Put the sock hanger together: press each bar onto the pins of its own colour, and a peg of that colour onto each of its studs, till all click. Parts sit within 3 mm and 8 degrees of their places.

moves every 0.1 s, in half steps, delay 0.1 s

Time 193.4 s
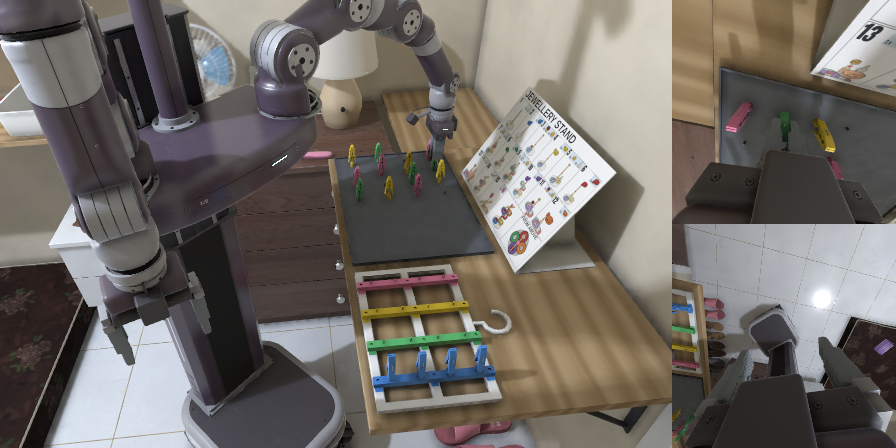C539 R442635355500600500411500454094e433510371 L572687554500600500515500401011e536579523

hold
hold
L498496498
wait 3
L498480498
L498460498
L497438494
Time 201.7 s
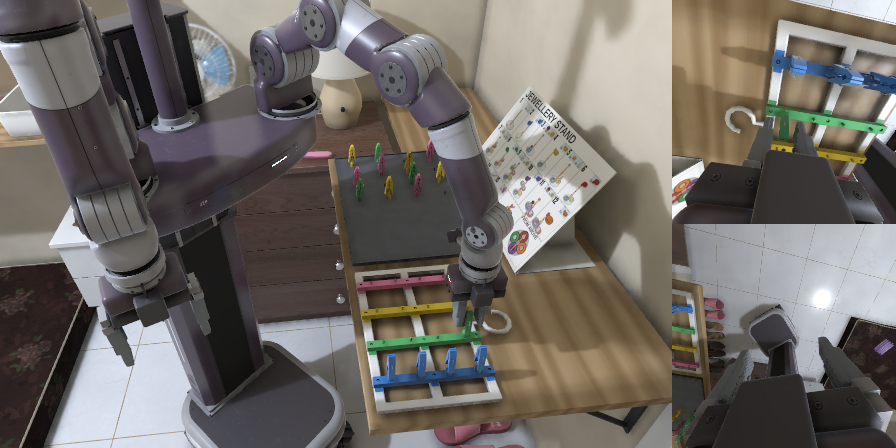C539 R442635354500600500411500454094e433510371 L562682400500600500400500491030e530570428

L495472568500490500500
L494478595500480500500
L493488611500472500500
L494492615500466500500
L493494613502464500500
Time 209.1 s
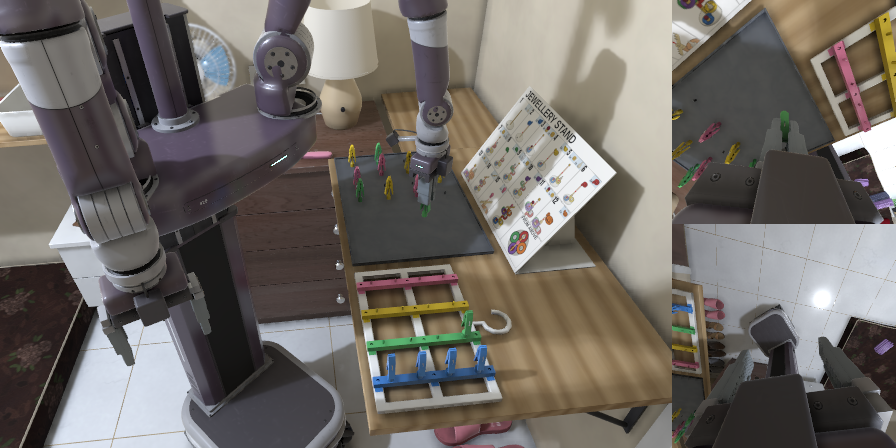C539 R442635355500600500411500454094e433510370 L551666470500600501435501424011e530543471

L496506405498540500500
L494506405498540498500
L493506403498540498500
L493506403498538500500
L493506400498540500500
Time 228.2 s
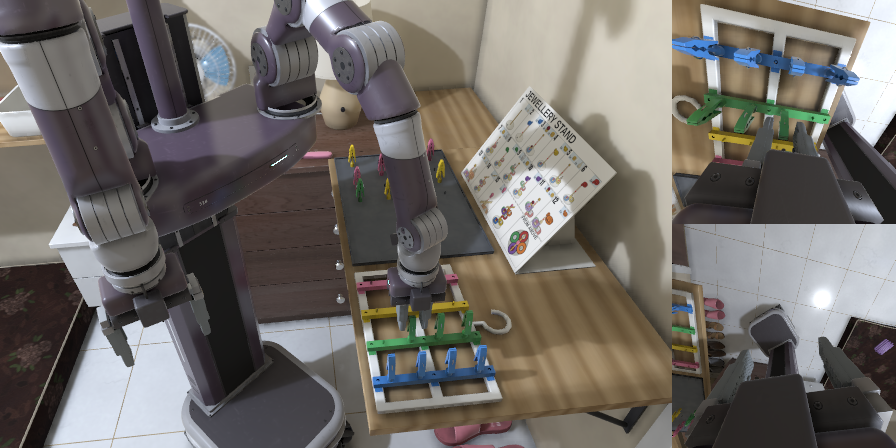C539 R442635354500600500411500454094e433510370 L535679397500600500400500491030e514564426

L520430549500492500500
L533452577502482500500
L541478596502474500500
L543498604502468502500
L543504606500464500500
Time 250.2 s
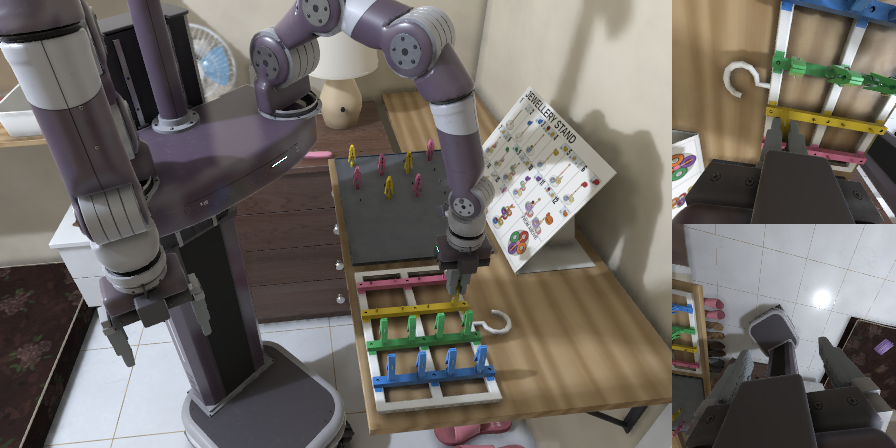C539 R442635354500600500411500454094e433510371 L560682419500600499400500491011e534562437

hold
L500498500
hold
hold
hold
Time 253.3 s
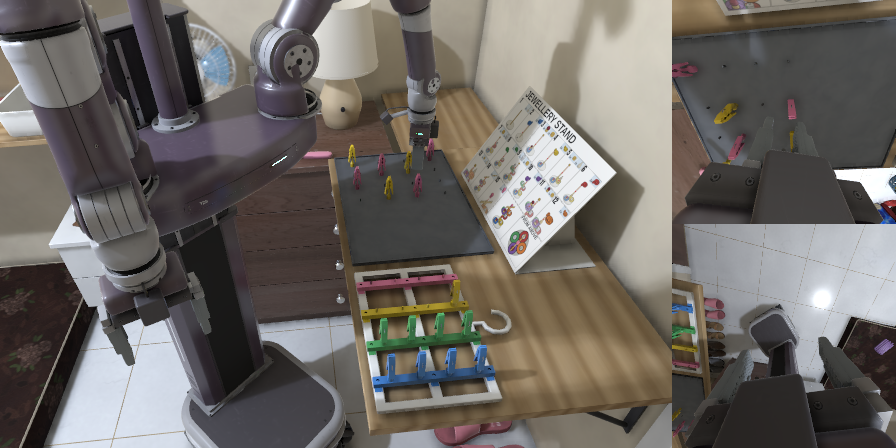C539 R442635355500600500411500454094e433510371 L553674531500600500490500400030e530554516

L492504605502472500500
L493510579502482502500
L496512554502490502500
L497510527
hold
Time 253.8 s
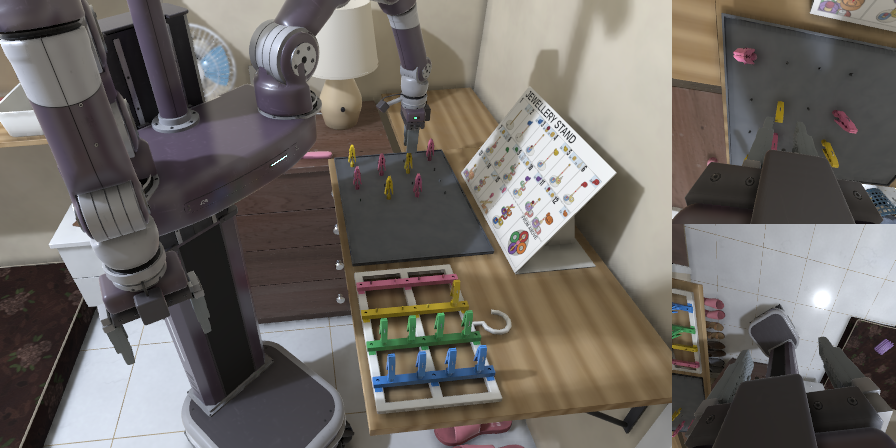C539 R442635355500600500411500454094e433510371 L552677552500600499508499400030e527560526

hold
hold
L500510498
L498526498500504500500
L498536498
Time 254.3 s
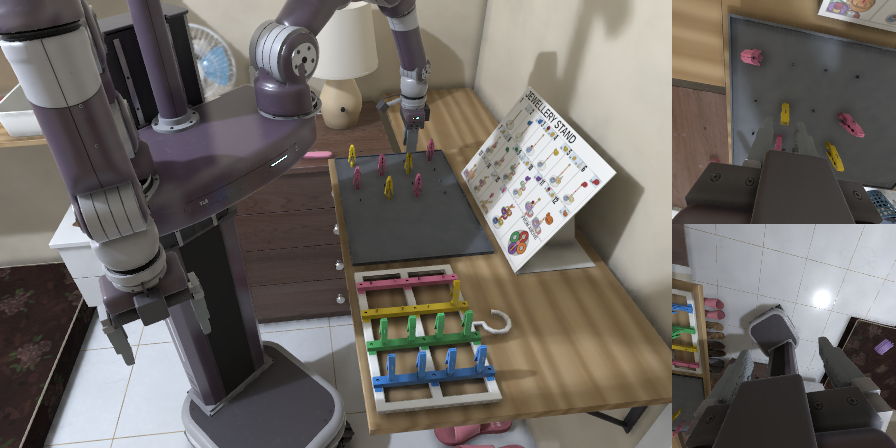C539 R442635355500600500411500454094e433510371 L552679552500600500508500400030e528563526

L498538500
L500530500
L498520498
L498508498502500498500
hold
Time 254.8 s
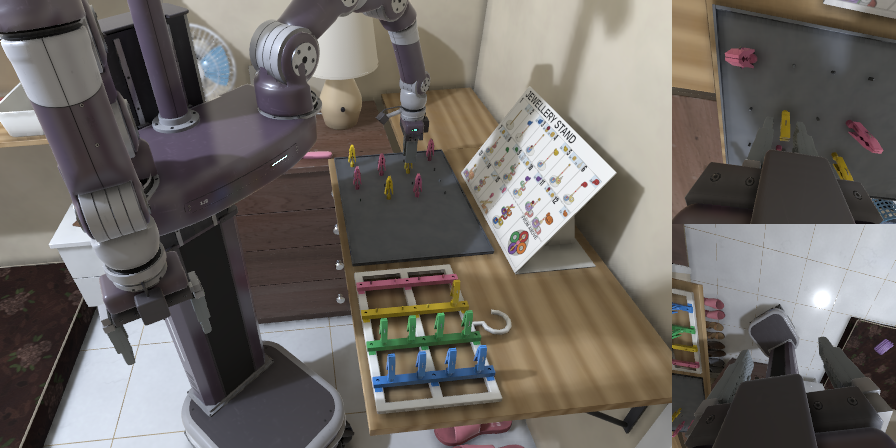C539 R442635355500600500411500454094e433510371 L552687552499600500507500400030e529569527

hold
hold
hold
L500498498500500500470
hold
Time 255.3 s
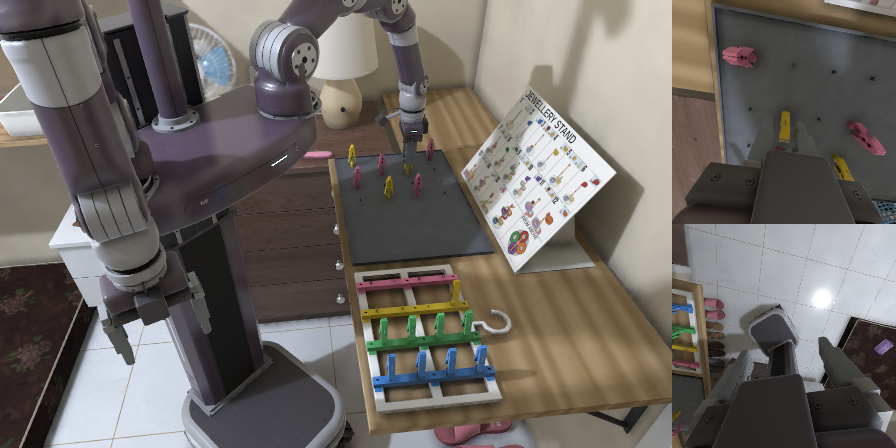C539 R442635355500600500411500454094e433510371 L552687552500600500507500400030e528569527

L498498498
L498498500
hold
hold
L498480500
L498460498
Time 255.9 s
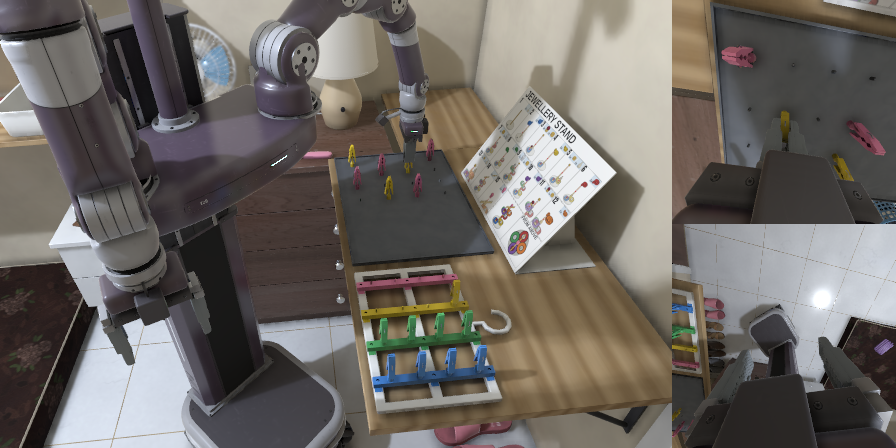C539 R442635355500600500411500454094e433510371 L552686552500600500507500400011e528568527

L498436492
L498422478500502500500
L497418452498508500500
L496426425498516502500
L495446401498526502500
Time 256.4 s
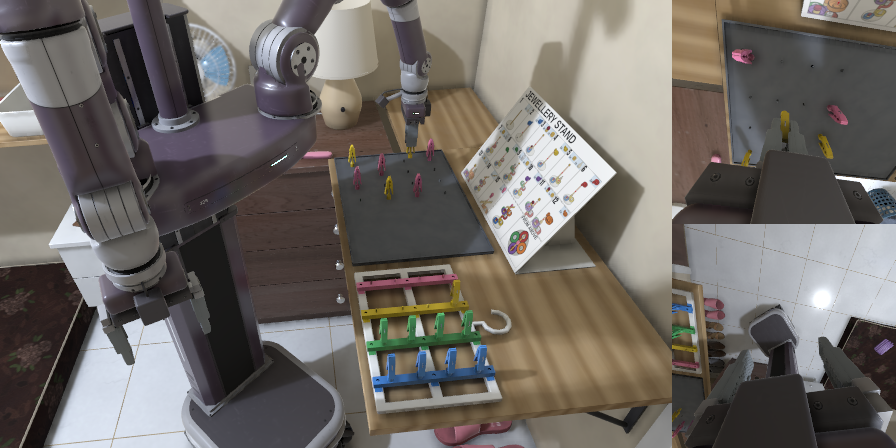C539 R441635355500600500411500454094e433510371 L552667543500600501501501400011e526550520

L495468389498532500500
L494486383498538500500
L492498385498540500500
L493506391498540500500
L494508395498540500500
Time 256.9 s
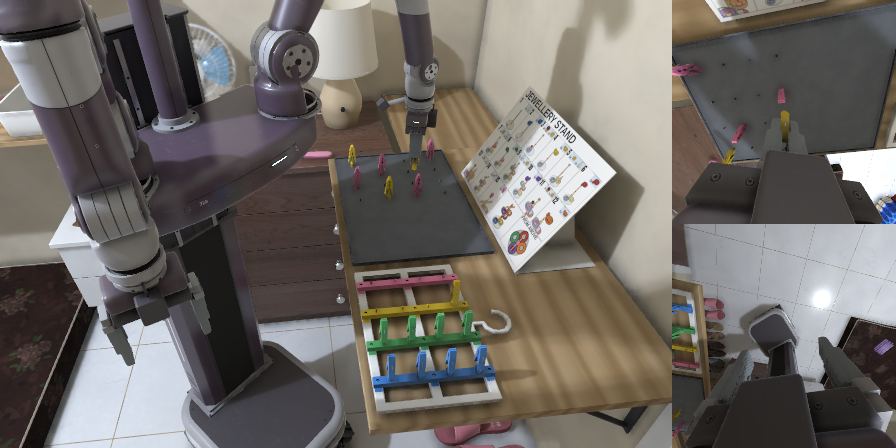C539 R442635355500600500411500454094e433510371 L551664518500600501473501404011e528542506

L495508401498540500500
L493508402498540500500
L493506403498540498500
L492506404498542500500
L494506405498542500500
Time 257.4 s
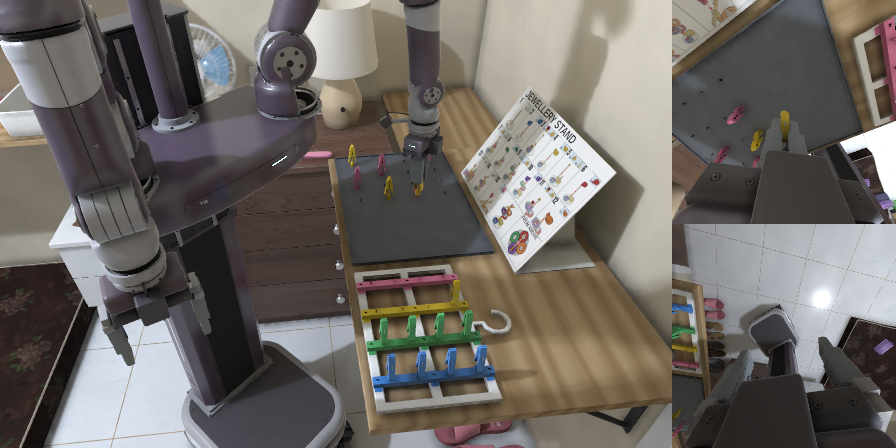C539 R442635355500600500411500454094e433510371 L549666491500600500438500422011e533541487

L494508405498542500500
L494508405498540498500
L494508405500540500500
Re500500498 L493506402500540500500e491510424
L494506397498540500500
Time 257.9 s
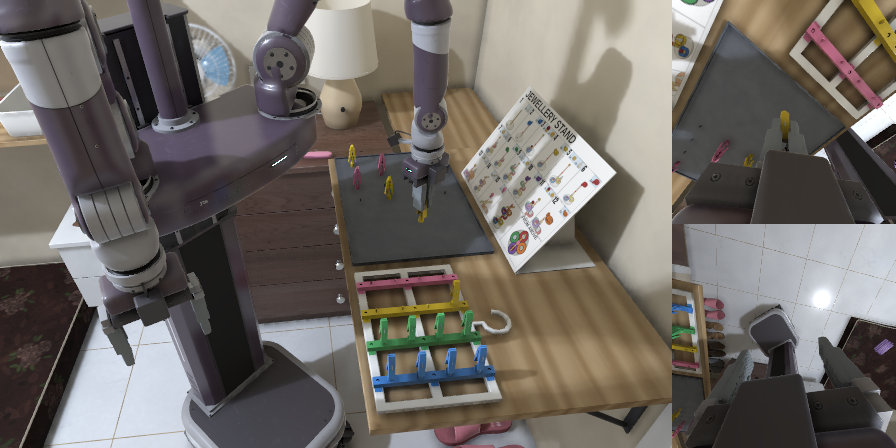C539 R442635355500600500411500454094e433510371 L549668467500600501414501448011e533543468

L491508392498540500500
L491508392498540500500
L492508387498540500500
L492510383498538500500
L491510381498532500500
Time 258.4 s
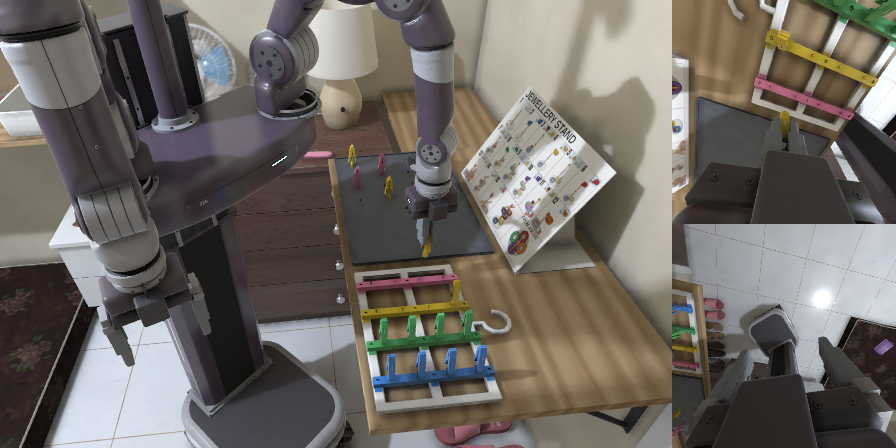C539 R442635355500600500411500454094e433510371 L548670441500600500403500478011e531546452

L491508390498524500500
L493506412
L496504438
L497502466
L498500490498502500500
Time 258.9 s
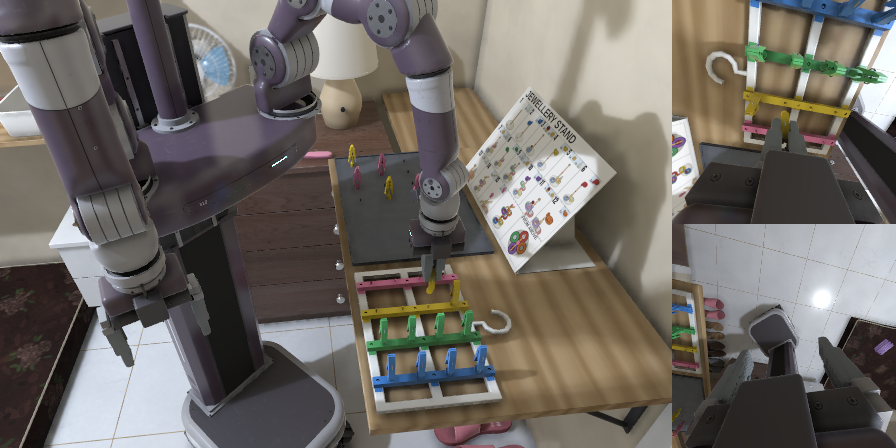C539 R441635354500600500411500454094e433510371 L547672418500600500400500491011e526551435

L498498500
hold
hold
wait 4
L501498504
hold
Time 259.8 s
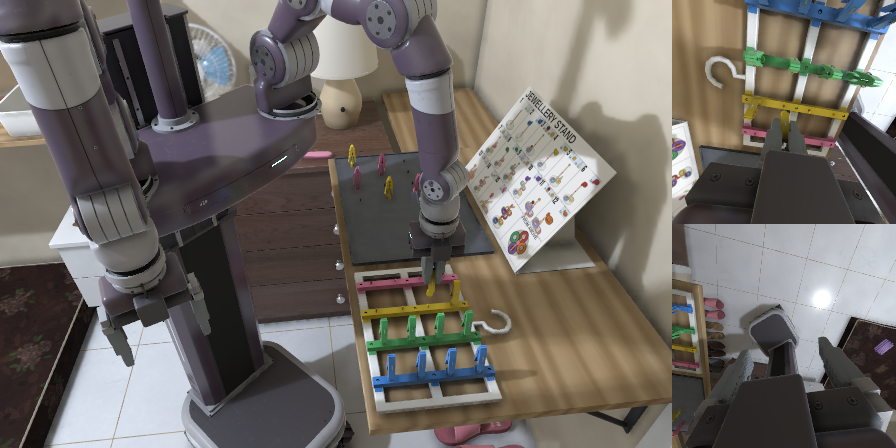C539 R442635355500600500411500454094e433510371 L546672418500600500400500492011e526551435

hold
L498500502
hold
hold
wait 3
L498520502
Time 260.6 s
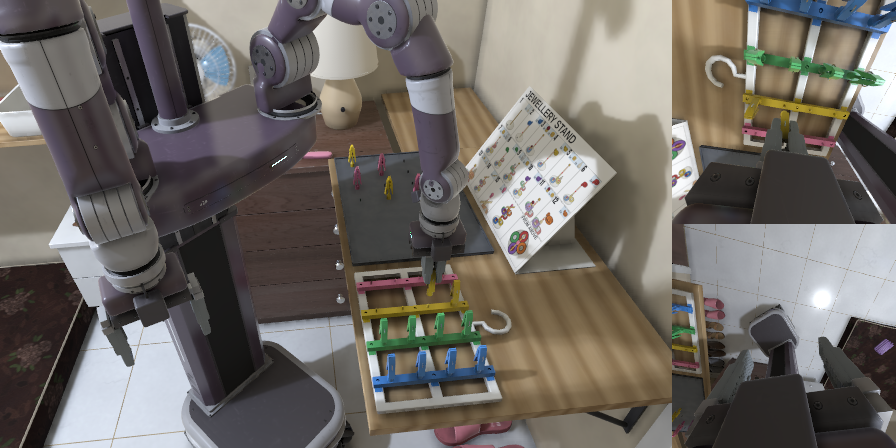C539 R442635355500600500411500454094e433510371 L547672419500600500400500492011e526551436

L496540501
L496542503
L498530502
L498522502
L498518500
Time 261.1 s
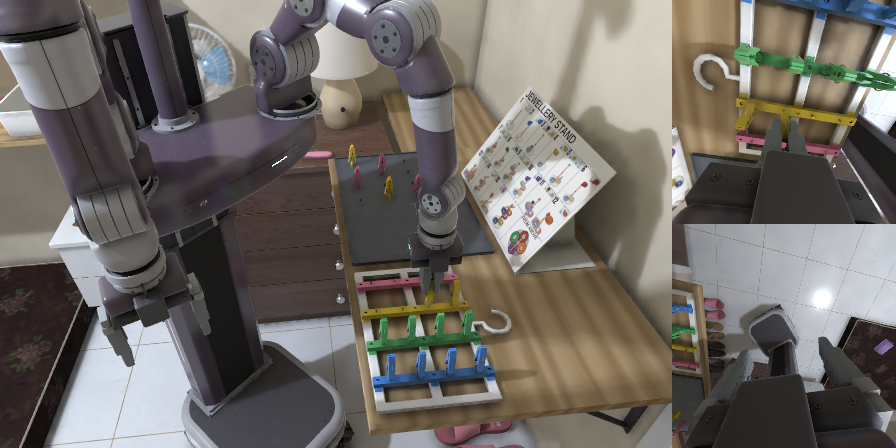C539 R442635354500600500411500454094e433510371 L546680419500600500400500492011e528558434

L498520502
L498524502
L498524502
L498516502
L496506503
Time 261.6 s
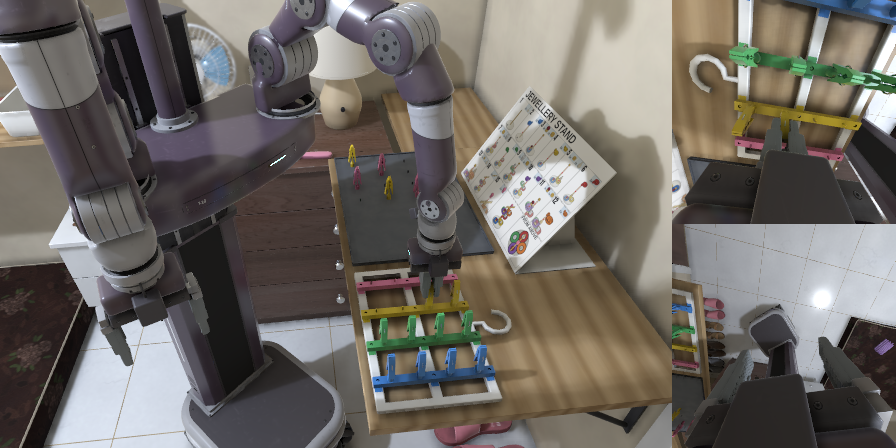C539 R441635355500600500411500454094e433510371 L547683419500600500400500492011e528560433

L496500503
L496498503
hold
hold
L498498502500500500519
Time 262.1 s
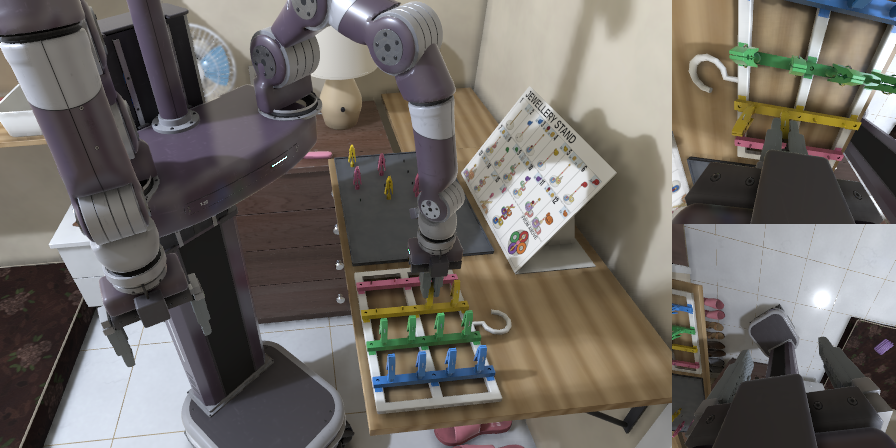C539 R442635354500600500411500454094e433510371 L546683419500600500400500492011e528560433

hold
hold
hold
hold
hold
L498494502
